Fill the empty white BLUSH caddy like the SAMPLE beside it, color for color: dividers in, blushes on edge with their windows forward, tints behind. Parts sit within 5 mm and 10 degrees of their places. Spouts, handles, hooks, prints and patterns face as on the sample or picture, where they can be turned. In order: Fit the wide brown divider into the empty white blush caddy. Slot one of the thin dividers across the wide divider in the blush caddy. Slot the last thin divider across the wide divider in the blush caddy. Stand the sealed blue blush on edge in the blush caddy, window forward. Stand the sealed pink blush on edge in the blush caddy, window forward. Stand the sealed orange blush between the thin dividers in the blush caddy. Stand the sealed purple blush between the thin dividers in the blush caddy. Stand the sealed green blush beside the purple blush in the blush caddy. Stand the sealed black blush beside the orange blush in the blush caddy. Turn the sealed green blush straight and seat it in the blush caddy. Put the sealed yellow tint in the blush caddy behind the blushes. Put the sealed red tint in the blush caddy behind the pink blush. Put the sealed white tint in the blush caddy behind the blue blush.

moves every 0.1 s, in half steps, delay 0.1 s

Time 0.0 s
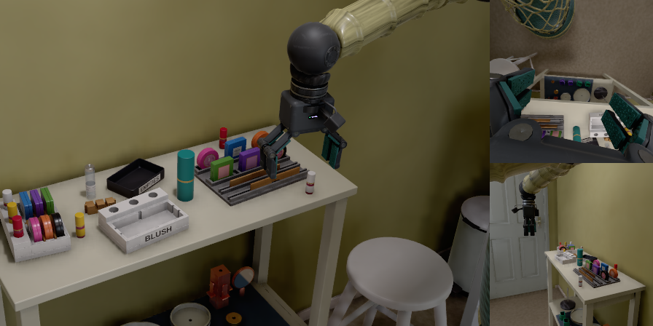C532 R535678539499600500406499465112e627607614

hold
B501500504
B502500513
B505500525
R498500499 B507500538
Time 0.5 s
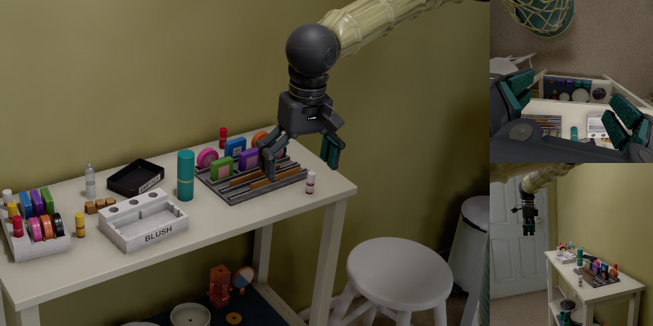C532 R534678537499600500407499463112e625607614

B509500549
R497500497 B511501559
B512501566
R498502499 B513501571
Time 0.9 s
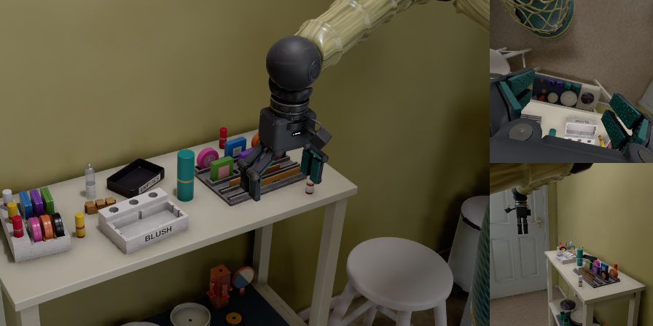C532 R524678519499600499414499448112e604607611

R501500498 B514501574
B514501575
B514501574
B513501571
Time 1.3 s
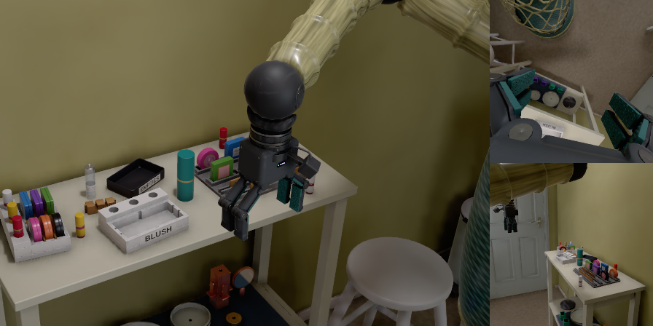C532 R516678494500600499428499430112e574606602

B512501565
B511501556
B509501546
B507500536
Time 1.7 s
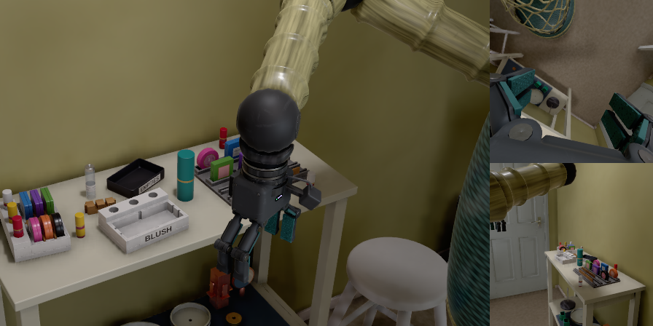C532 R514678472500600500443500418112e549606588

R502500501 B504500524
R500500503 B502500511
hold
R500498503
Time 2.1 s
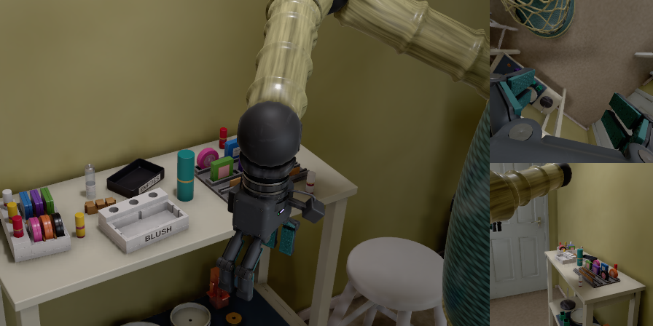C532 R514678465500600500448500415112e540606581

hold
hold
R492502512500500500460
R482506530500502500460
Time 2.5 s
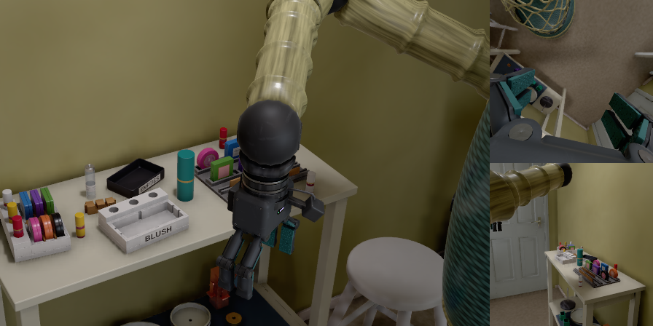C532 R514678466500600499448499415112e541606582

R467510551500510500460
R457514568500518500460
R448518582500532500460
R442520588500544500471
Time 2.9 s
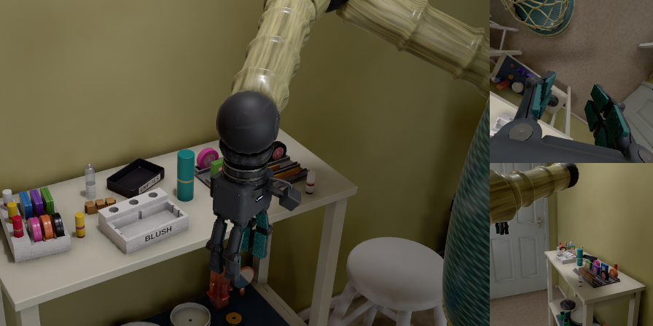C532 R506680478500600499439499421057e542608590

R440520591500552500500
R441520592502556501500
R441520592502556501500
R441520592500556500500
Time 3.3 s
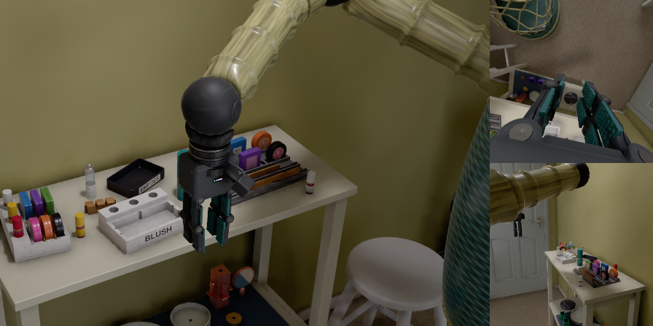C532 R494685495500600499416499446031e547609602

R440522591500558500500
R440522591502558501500
R441522592502556501500
R441522592502556501500
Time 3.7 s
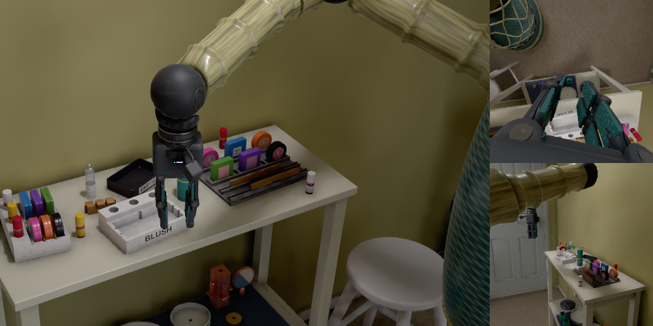C532 R479690518500600500400500493031e551611611

R443524591500556500500
R440526591500558500500
R441526589502556501500
R441526589502556501500
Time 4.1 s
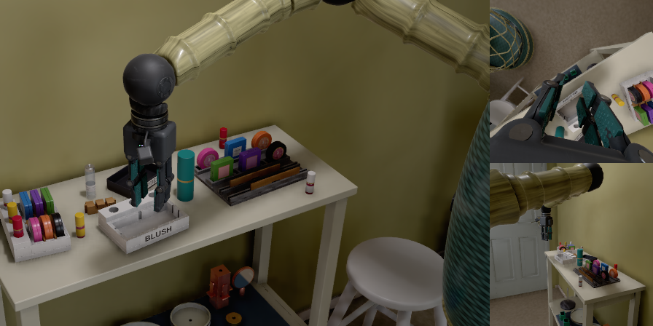C532 R468695536500600499405501530031e553613616

R441526592502558501500
R441528589502556501500
R441532589502556501500
R444534586502556501500
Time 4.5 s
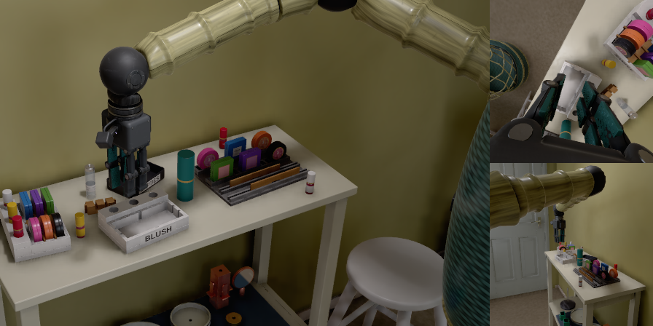C532 R453702558500600499430501571031e553618619

R446536583502548501500
R449536574502538501500
R457538561502524501500
R468536546502514501500
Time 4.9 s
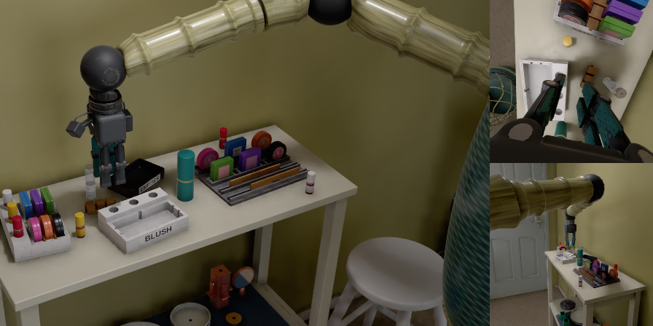C532 R443709574501600499455501590031e551625618

R481530525
R491522511
R497512503
hold
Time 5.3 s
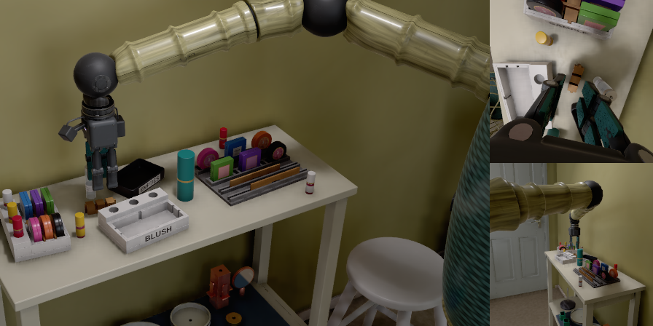C532 R438716582501600500461500592031e549631617

hold
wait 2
R500500497
hold
hold
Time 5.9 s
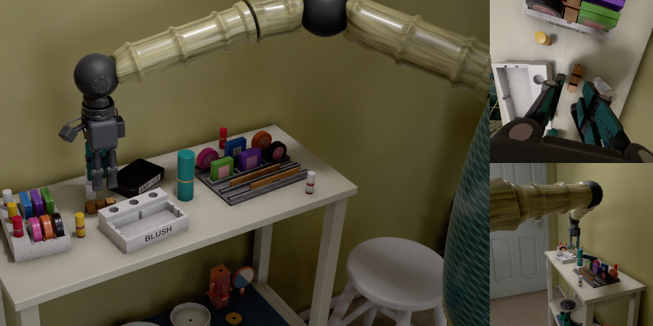C532 R438716582500600500461500592031e549631617

hold
R495512503
R491526508
R492542506
R496550505
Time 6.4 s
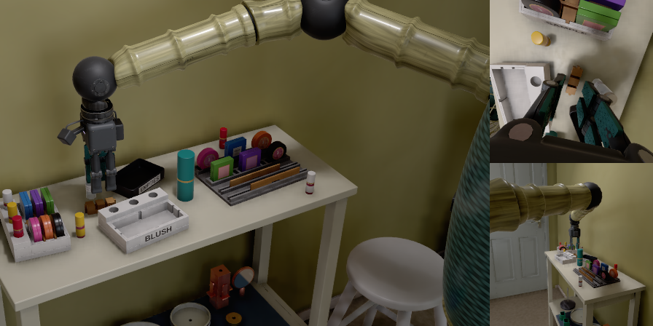C532 R437719582500600500461500592031e548633616

R500554500
R500548500
R501538498
R500522500
